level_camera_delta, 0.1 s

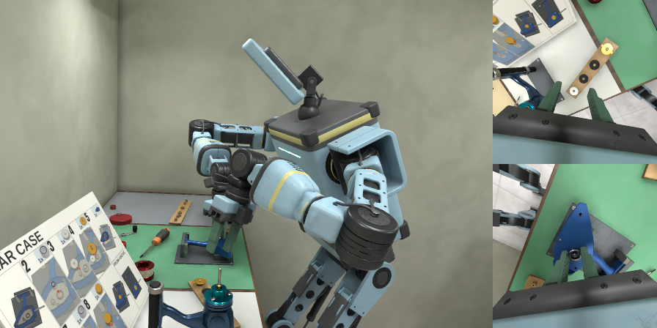R -55 473 1160, -1 100 -2, -66 -3 -76, 23. L -36 373 847, -27 96 -10, 61 25 75, 50. Base. Camera 540, 1 19 98, 100 -7 0

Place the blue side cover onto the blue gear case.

R500500500500500500515 L500500500 B500500500
